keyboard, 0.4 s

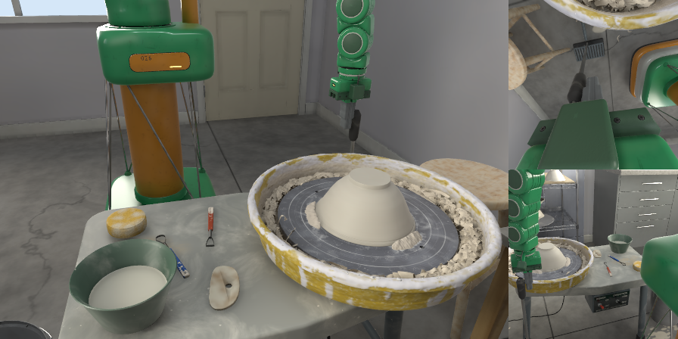R 252 329 949, 0 100 0, -97 0 -26, 0. Camera 966, 0 44 90, 100 -1 0

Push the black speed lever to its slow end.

> d9 w3
